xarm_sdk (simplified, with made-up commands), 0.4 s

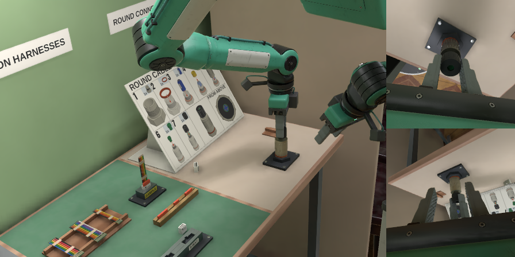R 210 -58 955, 56 0 -83, 0 100 0, 45. L 382 -58 900, 0 -1 -100, 64 -77 1, 28. Base. Camera -498 709 1528, 78 -43 -46, -52 -85 -9
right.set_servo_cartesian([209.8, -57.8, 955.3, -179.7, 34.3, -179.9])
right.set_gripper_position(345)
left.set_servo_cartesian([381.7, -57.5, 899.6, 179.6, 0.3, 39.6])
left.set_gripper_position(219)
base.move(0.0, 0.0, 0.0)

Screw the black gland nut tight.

right.set_servo_cartesian([209.8, -57.7, 955.2, -179.8, 34.3, -179.9])
left.set_servo_cartesian([381.2, -57.5, 898.8, 179.6, 0.4, 25.3])
left.set_gripper_position(157)
base.move(0.1, 0.2, 0.0)
